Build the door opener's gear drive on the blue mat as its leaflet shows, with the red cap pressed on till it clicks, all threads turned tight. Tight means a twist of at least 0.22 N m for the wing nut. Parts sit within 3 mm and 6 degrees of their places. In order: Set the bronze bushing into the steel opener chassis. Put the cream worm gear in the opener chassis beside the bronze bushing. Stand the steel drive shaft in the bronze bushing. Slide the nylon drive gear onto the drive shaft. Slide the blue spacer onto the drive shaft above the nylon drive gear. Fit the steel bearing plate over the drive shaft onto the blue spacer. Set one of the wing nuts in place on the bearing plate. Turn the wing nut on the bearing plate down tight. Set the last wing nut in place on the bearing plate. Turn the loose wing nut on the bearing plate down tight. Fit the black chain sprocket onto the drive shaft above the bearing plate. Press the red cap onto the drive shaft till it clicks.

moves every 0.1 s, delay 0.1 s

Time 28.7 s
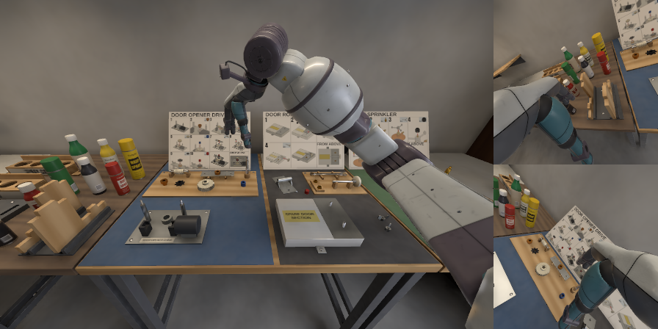C530 R491546378500600500453500588119t521486652i530630654m506630655e599556344 L355563302500600500547500412119t522514652i530370654m506370654e345573187 E472529

hold
B499500495
B497499483
B494499466
B491498451
B489498440
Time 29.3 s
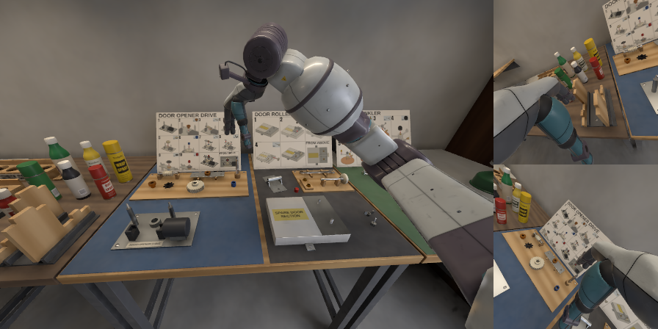C530 R491547378500600500453500588119t521486652i530630654m506630655e599556344 L355564302501600500547499412119t522514652i530370654m506370654e345573187 E472529

B487497433
B487498431
B488498434
B489498442
B491498454
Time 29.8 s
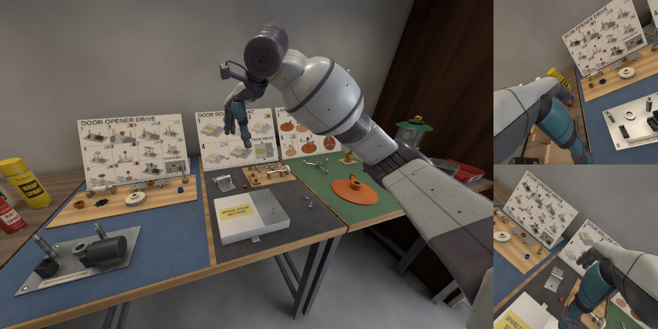C530 R491546378500600500453500588119t521486652i530630654m506630655e594556347 L355563302500600499547499412119t522514652i530370654m506370654e344573184 E472529

B494499469
B498500485
hold
hold
hold
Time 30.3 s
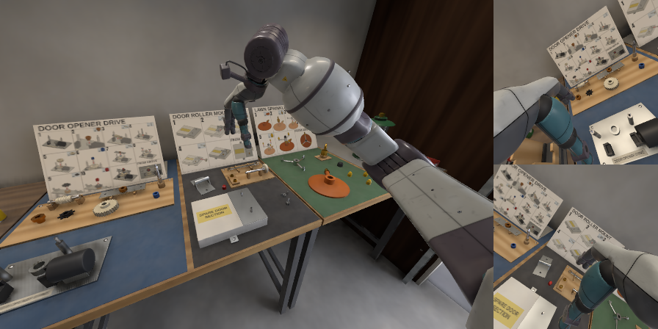C530 R491547378500600500453500588119t521486652i530630654m506630655e599556344 L355563302500600499547499412119t522514652i530370654m506370654e345573187 E472529

hold
hold
hold
hold
E501500
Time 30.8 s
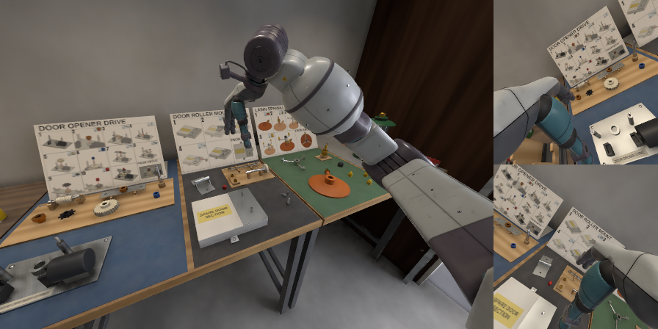C530 R491546378500600500453500588119t521486652i530630654m506630655e599556344 L355563302500600500547500412119t522514652i530370654m506370654e345573187 E472529

E514503
E541509
E569516
E584520
E577518
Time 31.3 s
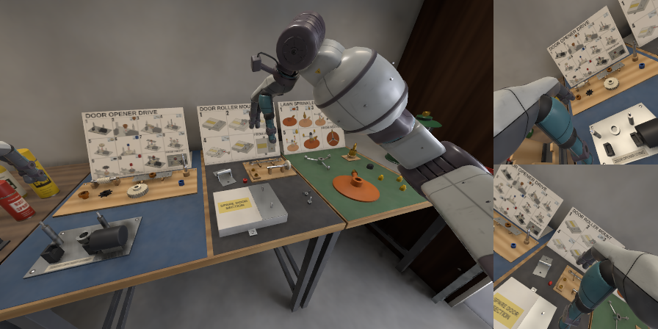C532 R518546377500600500470500595119t521486652i530630654m506630655e618555325 L371562327500600500530500405119t522514652i530370654m506370654e340572215 E482531

E551512
hold
hold
hold
hold
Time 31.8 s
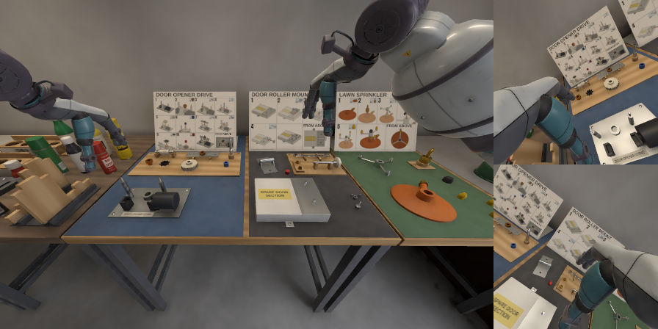C535 R552544369500600500492500600119t521486652i530630654m506630655e637554296 L397561353500600500508500400119t522514652i530370654m506370654e342571252 E495534

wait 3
L501500501
L502501503500502500500
L504502505499503500500e500495503
L507503507499504500500e499492503
L509503509499506500500e500491505
L510505511499507500500e501491506
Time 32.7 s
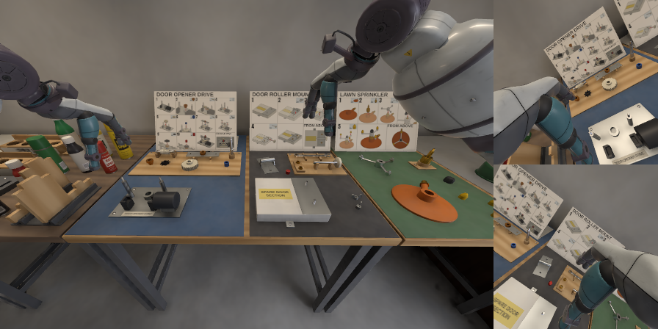C535 R552544369500600500492500600119t521486652i530630654m506630655e637554296 L399562356500600498503498400119t522514652i530370654m506370654e342568254 E495534

L510505514498508499500e501489507
L511506515498509499500e501487508
L512507516499509499500e500485507
L512507517499509499500e500484507
L510506518499510499500e500483506
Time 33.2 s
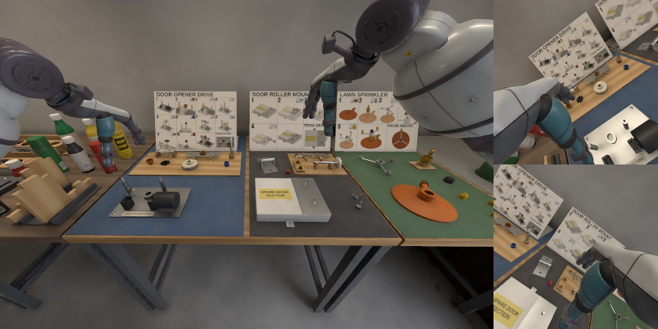C535 R552544369500600500492500600119t521486652i530630654m506630655e637554296 L405565363500600495487495401119t522514652i530370654m506370654e343561258 E495534

L509507519500510498500e501481507
L507507519500509498500e500479505
L504507519500508498500e500478505
L501506520501507499500e500478504
L498506520501506499500e500479503
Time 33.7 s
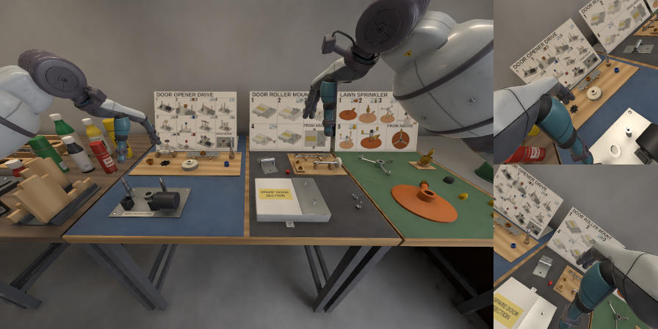C535 R552544369500600500492500600119t521486652i530630654m506630655e637554296 L409568372500600493472493404119t522514652i530370654m506370654e343552261 E495534

L495505519501506498500e500478502
L492504518502505498500e500479501
L489502518503504499500e500479500
L486501517503502499500e500480500
L484501516503501499500e500482500
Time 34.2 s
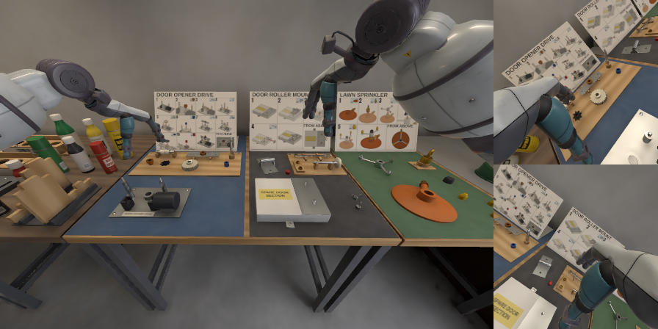C535 R552545369500600500492500600119t521486652i530630654m506630655e637554296 L405571383502600495462496407119t522514652i530370654m506370654e344541264 E495534

L483500515503501500500e500483499
L483499514504501500500e499483496
L483498512504500500500e500483498
L483498509e500487498
L485498508503500501500e499490497
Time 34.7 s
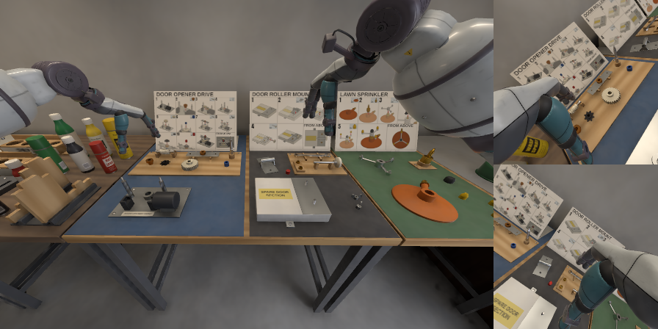C535 R552544369500600500492500600119t521486652i530630654m506630655e637554296 L397571391502600500461501408119t522514652i530370654m506370654e344531263 E495534

L488499507e499493498
L491498505502499500500e501494498
L495498503e500496499
hold
L499500500
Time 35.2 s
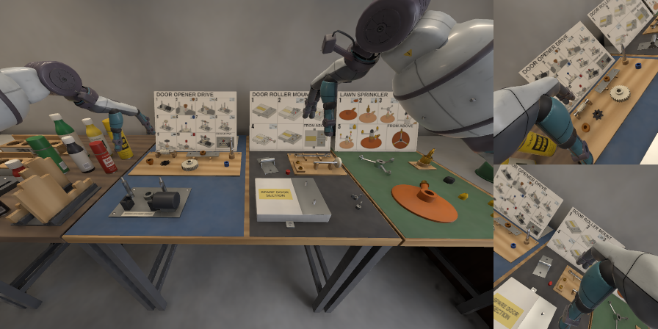C535 R552544369500600500492500600119t521486652i530630654m506630655e637554296 L391570394502600503461504408119t522514652i530370654m506370654e344527262 E495534

hold
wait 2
Li499500500m500502500
Li497500500m500524498
Li495500500m500553482
Li494500499m502565454
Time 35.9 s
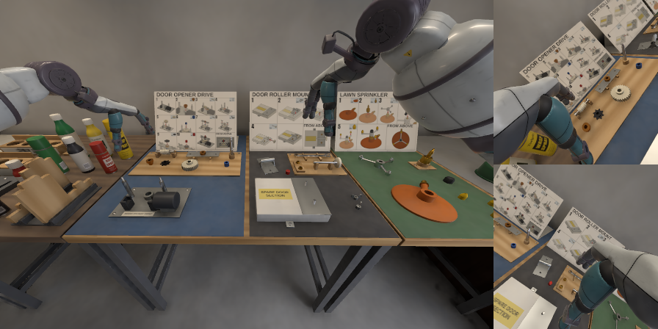C535 R552544369500600500492500600119t521486652i530630654m506630655e637554296 L391570394502600503461504408119t522514652i529370654m506378654e344527262 E495534

Li495500499m503546449
Lm502520465
hold
Lm500502492
Lm500500494
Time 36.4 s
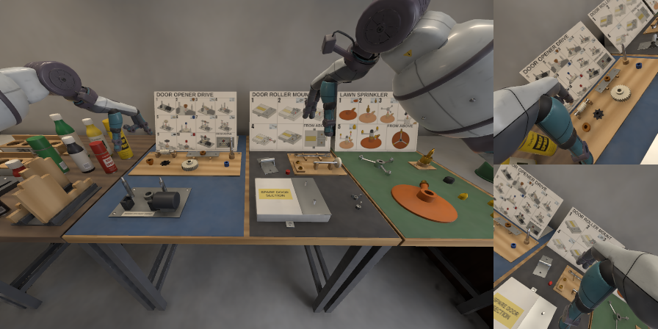C535 R552544369500600500492500600119t521486652i530630654m506630655e637554296 L391570394502600503461504408083t522514652i522375654m508446599e344527262 E495534

Lt500499500i499501500
L500511505t500496501i499504500
L499527512t500493501i500507500
L497541518t500491501i500507499e506512512
L496546520t500490500e508514516
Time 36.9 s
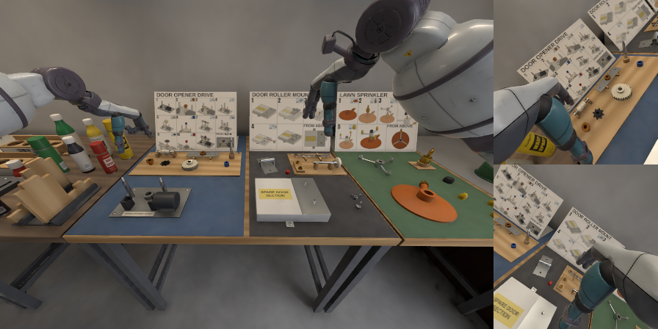C535 R552544369500600500492500600119t521486652i530630654m506630655e637554296 L390575397502600503461504408075t522510653i521382656m508446593e345529264 E495534

L497540517501500501500t500490500i500506499e507512513
L499531512t500490500i500508500
L499518506t500490500i500510500
Lt500489500i500510500
Lt500489500i500510500
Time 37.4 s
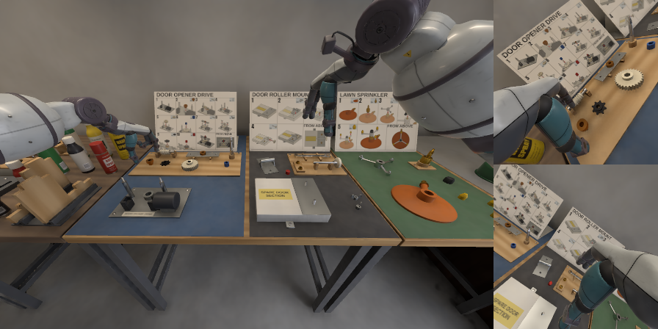C535 R552545369500600500492500600119t521486652i530630654m506630655e637554296 L389594404501600503461504408050t522492653i522397655m508446593e348536270 E495534

Lt500489500i500505500
Lt500499500
Lt500491499i501511498m500500498
Lt500501500i500501500m501500500
L500504500t500498500i500502500m500500501
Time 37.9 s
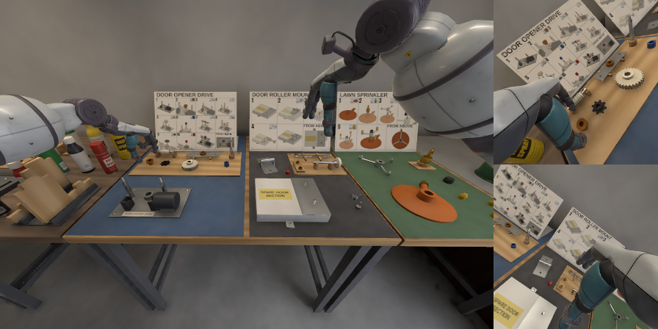C535 R552545369500600500492500600119t521486652i530630654m506630655e637554296 L389594404501600504461504408035t522481653i522406654m508446592e348536270 E495534

L500511500500500499500t500497501i500502501
L500516500
L499515500t499495500i500505500
L500511500t500494500i501505500
Lt500494500i501505500
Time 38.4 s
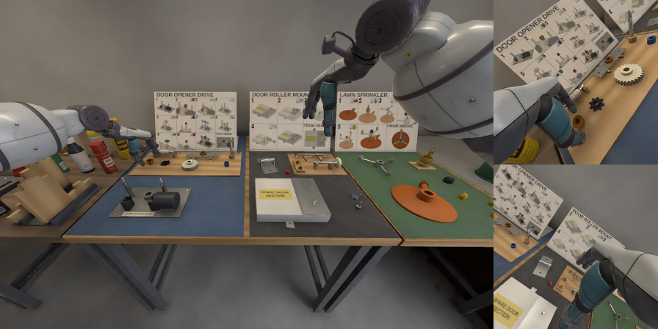C535 R552545369500600500492500600119t521486652i530630654m506630655e637554296 L389599404502600504461504408027t522476654i522411655m508446593e348538270 E495534

Lt500495500i500505500
Lt500495500i500505500
Lt500495500i500505500
Lt500495500i501505500
Lt500495500i501505500
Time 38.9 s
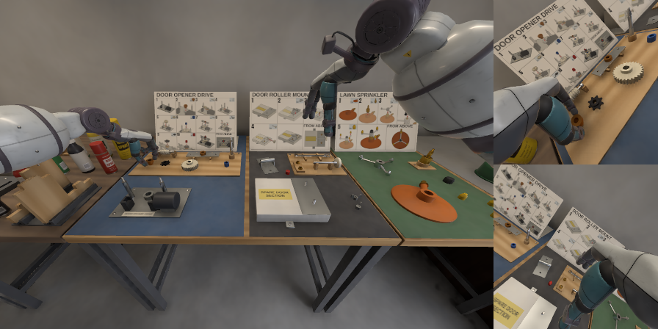C535 R552545369500600500492500600119t521486652i530630654m506630655e637554296 L389600404502600504461504408015t522468654i523419655m508446593e348539270 E495534

Lt500495499i501505499m500500499
Lt501489497i501511497m500500496
Lt502483495i502516495
Lm500500496
Lt502483495i503517495m500500496
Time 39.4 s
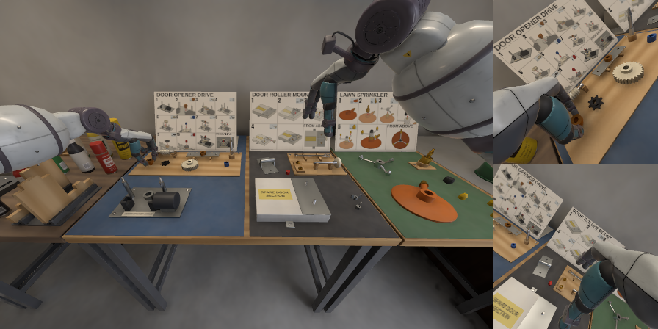C535 R552545369500600500492500600119t521486652i530630654m506630655e637554296 L389600404502600504461504408011t521465653i523422655m508446590e348539270 E495534

Lm500500496
Lm500500496
hold
Lm500500496
hold
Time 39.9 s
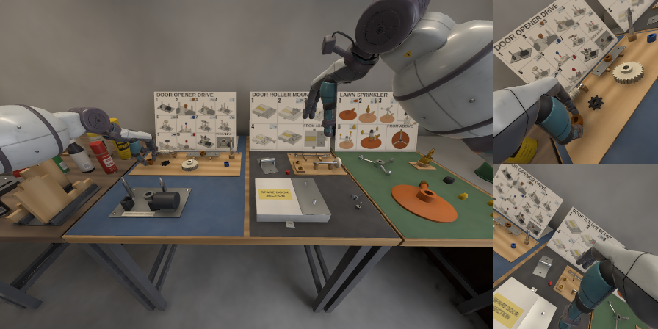C535 R552545369500600500492500600119t521486652i530630654m506630655e637554296 L389600404502600504461504408011t520464653i524422655m508445584e348539270 E495534

L500495500t504484496m500500496
L500485500
L502476494m500499498
L508472481e491485485
L514477467
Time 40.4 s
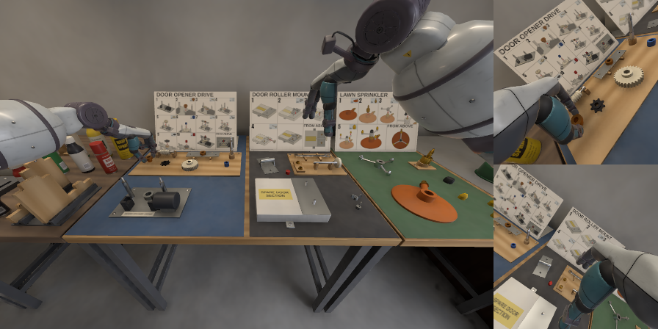C535 R552545369500600500492500600119t521486652i530630654m506630655e637554296 L390595403502600504461504408011t521465653i524422655m508445579e347537269 E495534

L519488457
L522497451
L523501449499500499500e483498465
L523500449
L523499449
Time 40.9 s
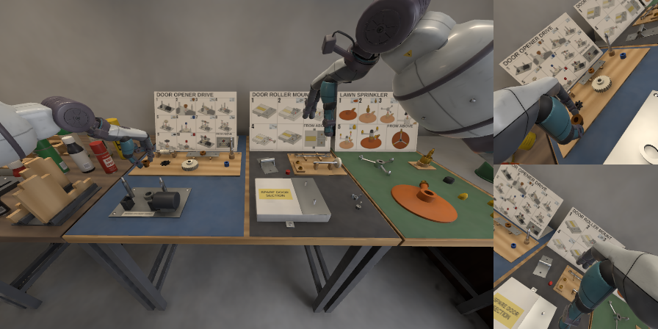C535 R552545369500600500492500600119t521486652i530630654m506630655e637554296 L400589381502600505462505408011t521465653i524422655m508444579e339534253 E495534

L522502450
L521503452
L518508461e493502479
L511515477t504483496e496501488
L505517490
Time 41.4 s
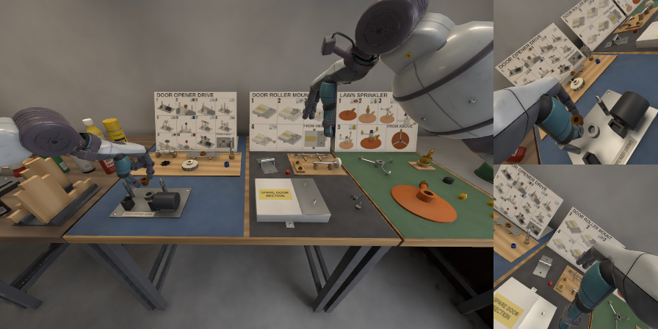C535 R552544369500600500492500600119t521486652i530630654m506630655e637554296 L412591355502600505462505408011t521465653i524422655m508444579e332535236 E495534

hold
L500503500
hold
hold
L500501500
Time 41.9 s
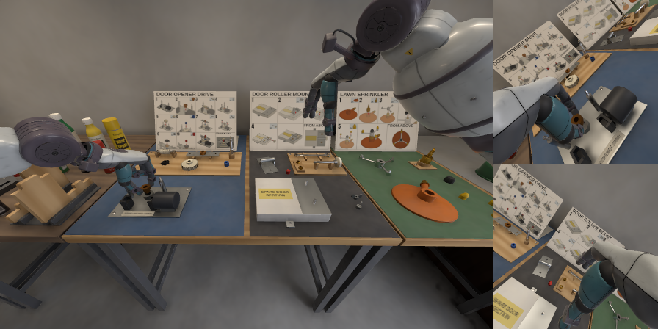C535 R552544369500600500492500600119t521486652i530630654m506630655e637554296 L412594353502600504462504408011t522465653i524422655m508444579e332535236 E495534

L500503500501500501500
L499505500
L499505499501500501500
L500505500
L500506500
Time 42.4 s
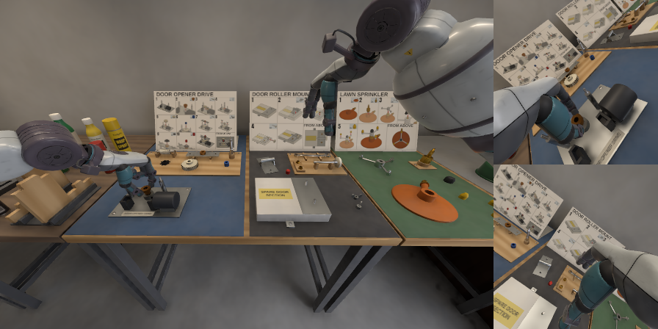C535 R552544369500600500492500600119t521486652i530630654m506630655e637554296 L412596353501600505462505408011t522465653i524422655m508444579e332536235 E495534

L500506500
L500506500
L501505500
L500505500
L500505500
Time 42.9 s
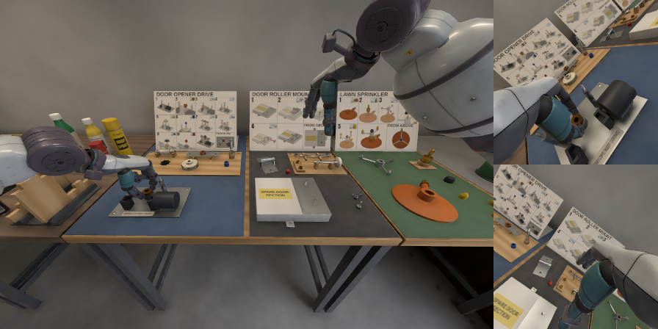C535 R552544369500600500492500600119t521486652i530630654m506630655e637554296 L412599353501600505462505408011t522465653i524422655m508444579e332537236 E495534

hold
L500500500
hold
hold
hold
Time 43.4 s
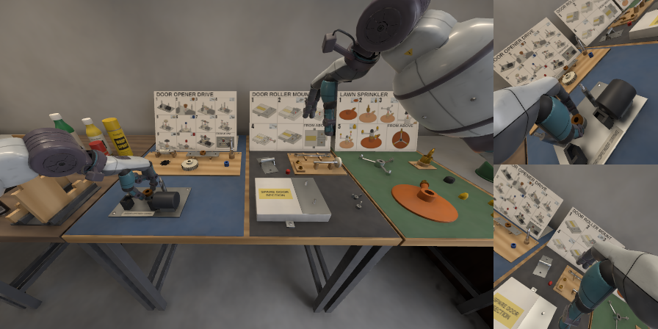C535 R552544369500600500492500600119t521486652i530630654m506630655e637554296 L412600353501600505462505408011t522465653i524422655m508444579e332537236 E495534

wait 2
L500501500t503485497i501514496
Lt501494499i500506499
Lt500500499i501500500
Lt500501500i501500500
L500500500i500499500
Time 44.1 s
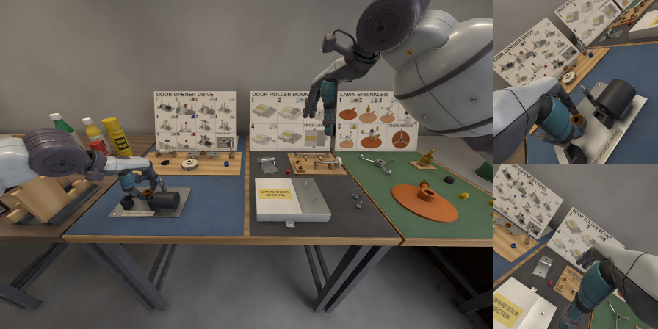C535 R552544369500600500492500600119t521486652i530630654m506630655e637554296 L412600353501600505462505408013t522466653i524421655m508444579e332537236 E495534

L500497500t500501500
L500489500t501502500i500498500
L500481503t500505499i499494499m500501503
L498477515500497500500t500508500i499490499m500501507
L495479529500494500500t499507500i498491500m500500507
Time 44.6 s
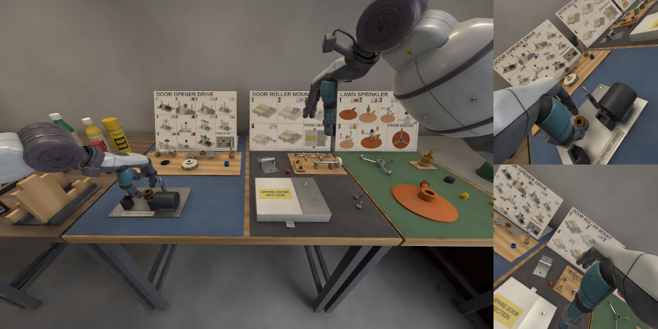C535 R552544369500600500492500600119t521486652i530630654m506630655e637554296 L412595353501600505462505408018t522469653i524417655m508445579e332536236 E495534

L493487542500492500500m500500508e511491531
L492495550500491500500i499498500m500500507e514490536
L491499553500490500500m500500503
L491499553500489500500m500500503
L491499553501489500500e519497538
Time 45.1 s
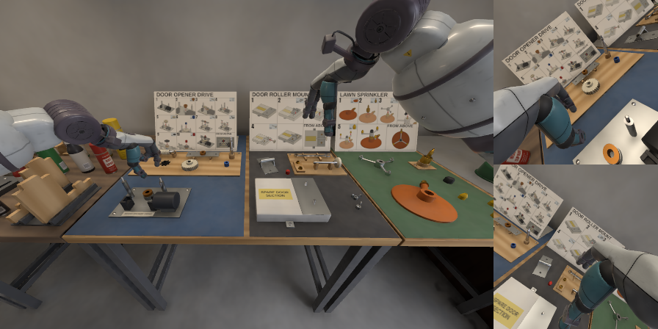C535 R552544369500600500492500600119t521486652i530630654m506630655e637554296 L408590375501600504475504403029t522476653i522408655m509446591e338533252 E495534

L491499554501490500500e521494537
L491499554501490501500
L491498554501489501500
L491501550501489500500
L492500547502490500500e526499534
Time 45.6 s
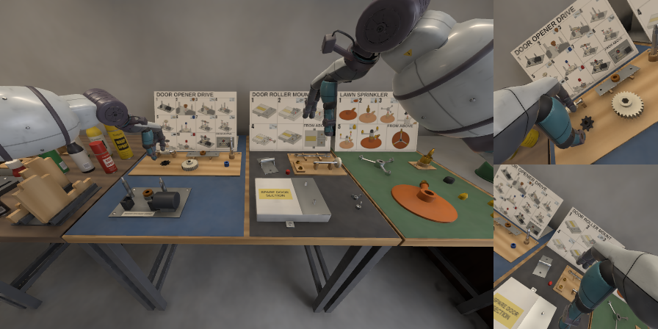C535 R552544369500600500492500600119t521486652i530630654m506630655e637554296 L403589407501600503497503400029t521476653i522408655m509446592e353531277 E495534

L493503537502493501500e522498527
L495504525501495501500
L497503513
hold
hold
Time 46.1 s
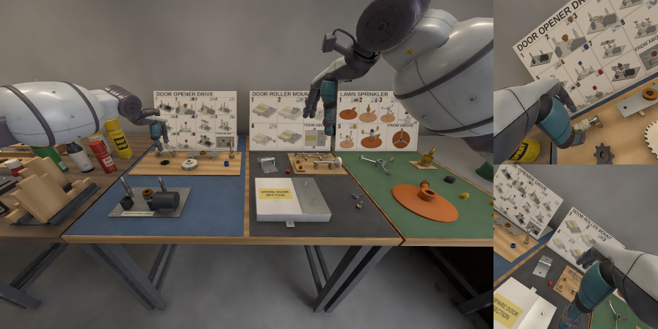C535 R552544369500600500492500600119t521486652i530630654m506630655e637554296 L400589421501600504506504400029t521476653i522408655m509446592e361531285 E495534

hold
L499510499501500501500t500498500i500502500
L499519499501499501500t500495500i501505500
L499522499t500495500
L500516500t500495500i501505500
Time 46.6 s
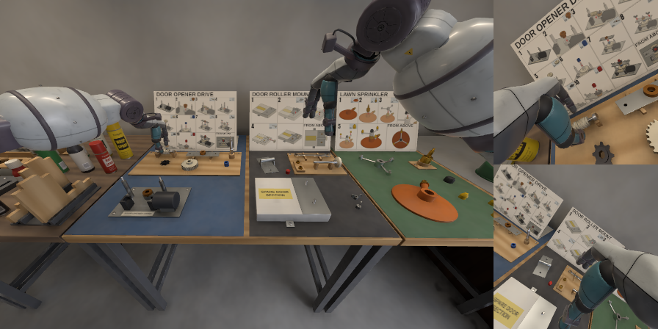C535 R552544369500600500492500600119t521486652i530630654m506630655e637554296 L400593421500600505507505400026t522474653i522410655m509446592e360533285 E495534

L500509500t500496500i500505500
Lt500496500i500505500
Lt500496500i500505500
Lt499496500i500505500
Lt499496500i500505500
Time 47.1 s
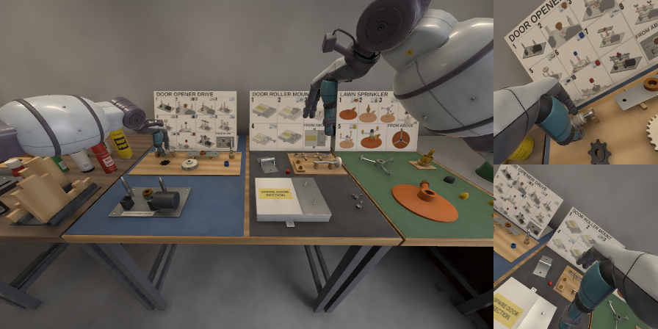C535 R552544369500600500492500600119t521486652i530630654m506630655e637554296 L400598421499600505507505400015t522467653i523418655m509446592e360535285 E495534

Lt500496500i501505500
Lt500495500i500505500
Lt501500500i500502500
Lt501494498i501506498m500500499
Lt501488496i502511496m500500496
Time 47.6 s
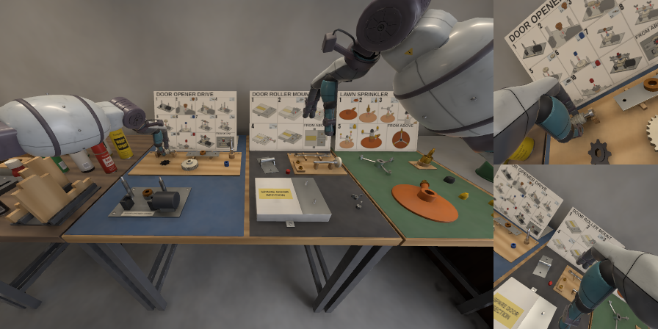C535 R552544369500600500492500600119t521486652i530630654m506630655e637554296 L400598421499600505507505400009t521464654i523423655m509446592e360535285 E495534

L500498500t501483495i502515495
L500489500i502515495m500500496e500493499
L500477499m500500496e499488497
L501464494m500500496e496485493
L502459486m500500496e492482488
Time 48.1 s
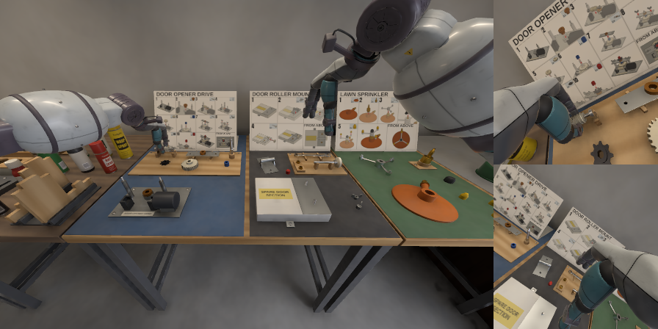C535 R552544369500600500492500600119t521486652i530630654m506630655e637554296 L400592420500600505507505400007t521462653i524424654m509445586e359531284 E495534

L504469470e483484477
L506484454m500500496
L507494446
L508497444m500500497e473501463
L508498444m500499498e476499461
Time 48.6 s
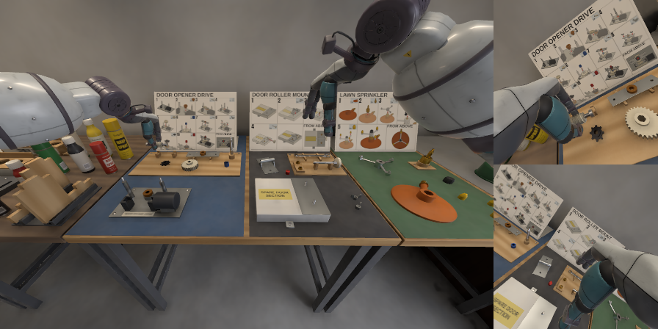C535 R552545369500600500492500600119t521486652i530630654m506630655e637554296 L402581403499600506507506400007t521462653i524424654m509445581e350527272 E495534

L508498445e478499462
L508498445e480502463
L508498444e482504464
L508499444e484505465
L508498444e486504465
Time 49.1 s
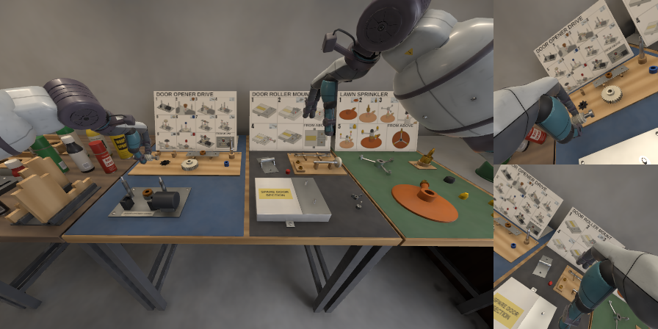C535 R552544369500600500492500600119t521486652i530630654m506630655e637554296 L407579373499600507507507400007t521462653i524424654m509444579e339528251 E495534

L508498444e486505463
L508501446e488507465
L506515457e491508472
L504528470
L502533484
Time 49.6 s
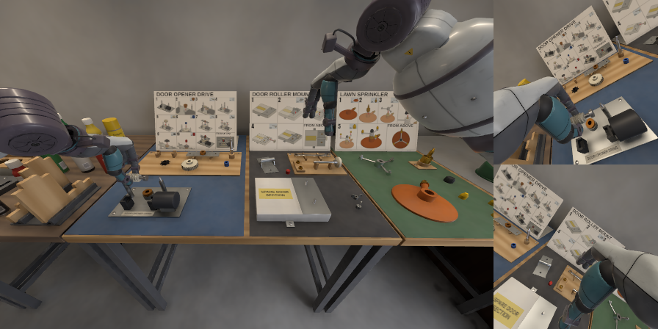C535 R552544369500600500492500600119t521486652i530630654m506630655e637554296 L411580345499600507507507400007t521462653i524424654m509444579e332531233 E495534

L501528495
L501516500
hold
L500500499
hold
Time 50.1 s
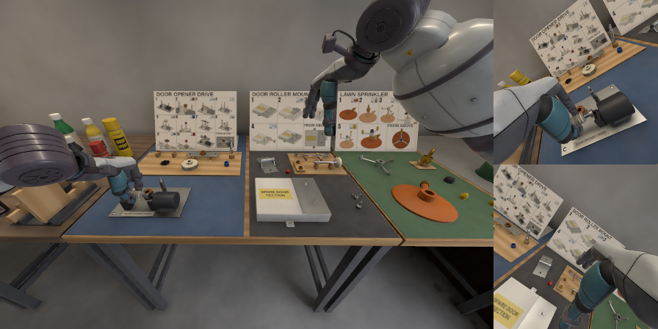C535 R552544369500600500492500600119t521486652i530630654m506630655e637554296 L411591341499600505507505400007t521462653i524424654m509444579e331535231 E495534

L500501500
L500503500500500499500
L501504500500499498500
L500505500t503484496m500500499
L500505501
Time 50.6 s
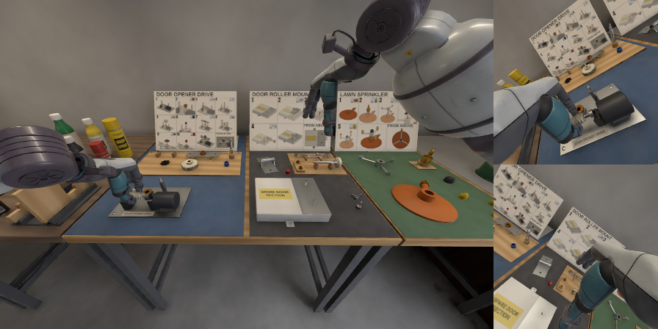C535 R552544369500600500492500600119t521486652i530630654m506630655e637554296 L412593341501600505508505400007t521462653i524424654m509444579e331535230 E495534

L500505500
L500505500
L500505500
L500505500
L500505500
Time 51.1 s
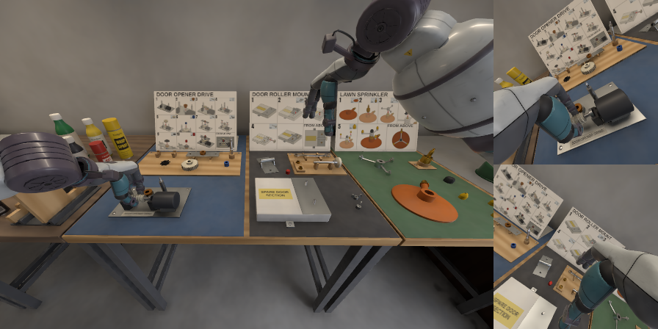C535 R552544369500600500492500600119t521486652i530630654m506630655e637554296 L412595341501600505508505400007t521462653i524424654m509444578e331536230 E495534

L500505500
L500503500
L500500500
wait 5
Lt502486496i502514496
L500501500t501493498i501507498
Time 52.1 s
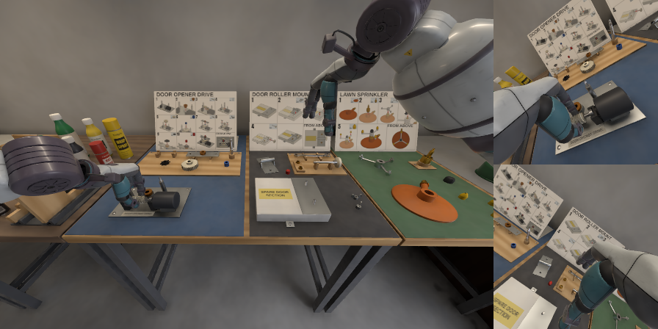C535 R552544369500600500492500600119t521486652i530630654m506630655e637554296 L412597341501600505508505400007t521462653i524424654m509444578e331537231 E495534

Lt500501500i500500499
Li500499500
L500500500
L500499500t500501500i500499500
L500497500i500499500
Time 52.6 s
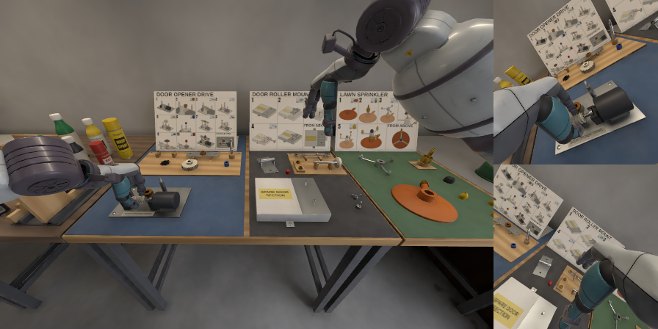C535 R552544369500600500492500600119t521486652i530630654m506630655e637554296 L412597341501600505508505400010t521463653i524422655m509444578e331537231 E495534

L500490500t500505500i499495500m500500502
L500480500t500506500i499493500m500501506
L501468501
L503461503m500501509
L512464514500502500500m500500505
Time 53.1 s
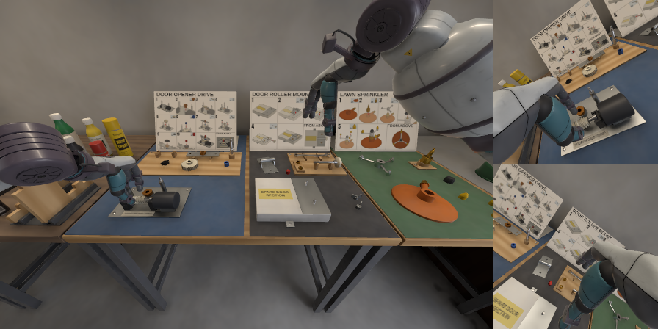C535 R552544369500600500492500600119t521486652i530630654m506630655e637554296 L412589341501600505508505400019t521469653i523415655m509445583e331535230 E495534

L523474526500504500500m500499505e511483534
L531485535500506500500m500500503e516484545
L534492539500507501500m500500503e519487548
L535496539501507500500m500500502e521490547
L535497539501506500500m500500502e522492545
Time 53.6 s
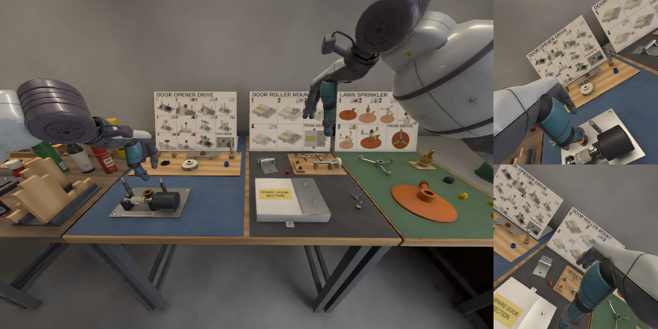C535 R552544369500600500492500600119t521486652i530630654m506630655e637554296 L424576355501600505500505400020t521470653i523414655m509446591e337528248 E495534

L535496539501506500500e524491543
L535497539501507500500e525493541
L535496539501507500500e525495538
L534495539502507500500e527496537
L534497538501507500500e529496536
